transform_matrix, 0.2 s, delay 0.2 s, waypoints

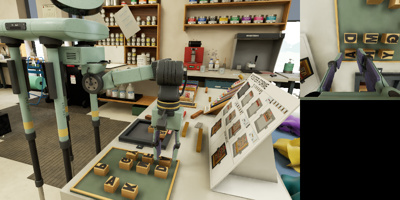R 684 -329 44, 0 0 -100, -100 0 0, 41. Base. Camera 787 -818 365, -29 91 -29, 95 31 2
matrix: 0.004 -1.000 0.001 0.684 -1.000 -0.004 0.001 -0.329 -0.001 -0.001 -1.000 0.044; gripper: 0.041
base: 0.000 0.000 0.000

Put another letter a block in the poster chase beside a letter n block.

matrix: 0.007 -1.000 0.001 0.684 -1.000 -0.007 0.001 -0.329 -0.001 -0.001 -1.000 0.037
